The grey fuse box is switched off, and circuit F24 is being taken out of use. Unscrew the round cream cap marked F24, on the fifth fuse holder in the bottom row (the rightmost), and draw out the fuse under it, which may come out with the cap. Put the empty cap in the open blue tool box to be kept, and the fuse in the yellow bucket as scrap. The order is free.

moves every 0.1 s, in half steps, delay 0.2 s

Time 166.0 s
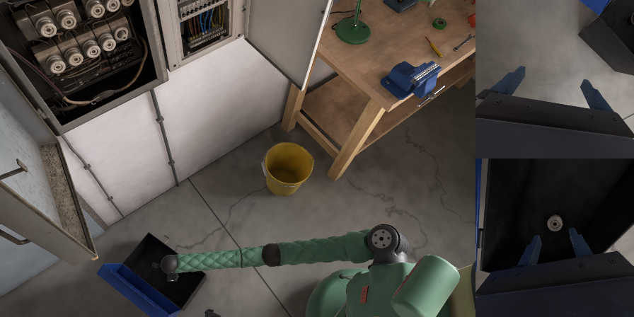C560 R432978345496600499490501599056e560927358 L476972282474596504515500599110e587963214

R500450500
R500476500
R501492501
hold
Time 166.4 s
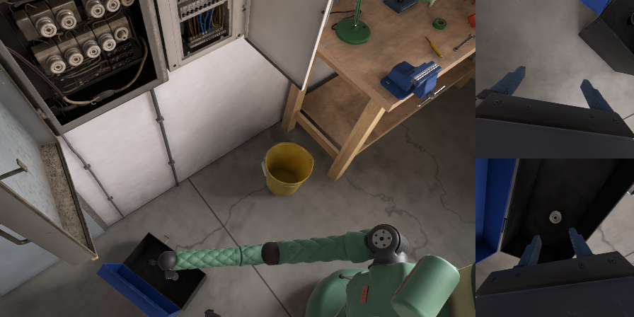C560 R432966345497600499490501599056e558925359 L476972282474596504515500599110e587963214

hold
R501496499 L500494500
R501490499e496488499 L500490500e501494501
R500482500e496480499 L500482500e501484501
R501472501e496470499 L500472500e501474501
R503466500e497464497 L500464500e501468501
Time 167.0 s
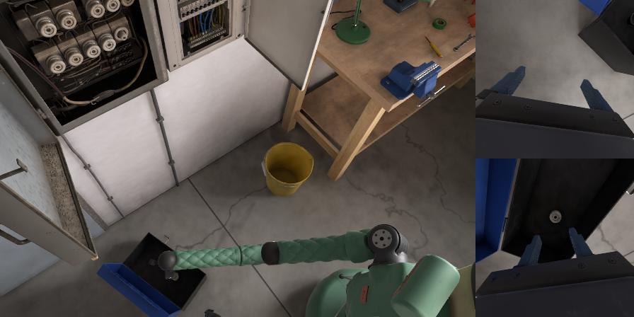C560 R432965345497600499490501599056e558924359 L476971282474596504515500599110e587962214

R501458501e497456497 L501458501e501462501
R500452500e494452497 L503452500e499458501
R500444500e494450497 L501444499e496456501
R501444501e494452497 L500446500e497456503
